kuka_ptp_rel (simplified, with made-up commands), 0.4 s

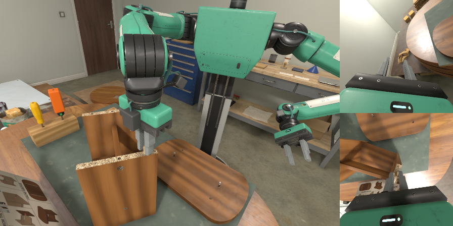R joints 96 7 -100 44 -79 88 -126, 783 -78 484, -1 0 -100, 31 95 0, 14. L joints 34 72 -84 134 -34 -75 -128, 483 343 351, 94 17 -29, -13 -61 -78, 40. Torso joints 812. Base. Camera 1054 76 772, -80 -29 -53, -38 92 6

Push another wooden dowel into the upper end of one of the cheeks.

R: PTP_REL {A1 0.61, A2 -0.13, A3 0.25, A4 -0.33, A5 0.20, A6 0.73, A7 -0.17}
